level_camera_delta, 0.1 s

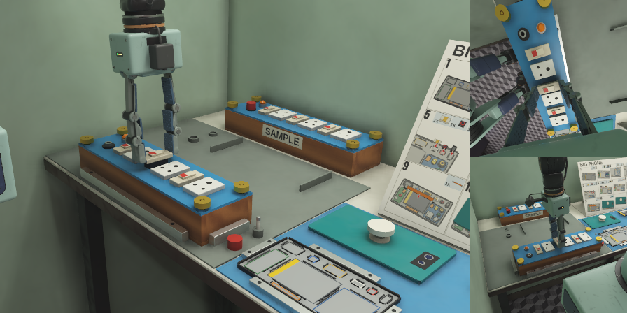R -125 308 785, 6 99 -9, 73 1 68, 51. Base. Camera 1200, 1 38 92, 100 -2 0

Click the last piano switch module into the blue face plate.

R500506500500500500493 B500500500
